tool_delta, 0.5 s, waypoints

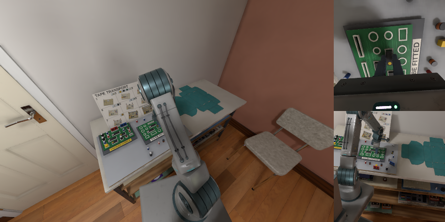R -60 673 550, 0 100 1, 55 0 -84, 14. Base. Camera 727, 0 69 72, 100 0 0

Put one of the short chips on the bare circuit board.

R500500507500500500486 B500500500
